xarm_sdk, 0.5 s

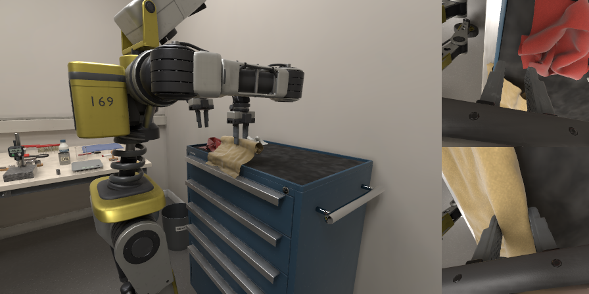R 427 32 466, 0 0 -100, 100 1 0, 34. L 372 246 517, 0 -18 -98, 100 1 0, 26. Base. Camera -117 -626 614, 55 81 -20, 83 -56 0
right.set_servo_cartesian([427.3, 32.4, 466.5, -179.9, 0.0, 90.6])
right.set_gripper_position(261)
left.set_servo_cartesian([372.4, 246.1, 517.1, -180.0, 10.2, 90.6])
left.set_gripper_position(201)
base.move(0.0, 0.0, 0.0)

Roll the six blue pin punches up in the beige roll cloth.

right.set_servo_cartesian([464.6, 27.7, 520.4, -180.0, 0.0, 90.6])
right.set_gripper_position(187)
left.set_servo_cartesian([372.2, 246.1, 517.0, -180.0, 10.2, 90.6])
base.move(0.0, 0.1, 0.0)
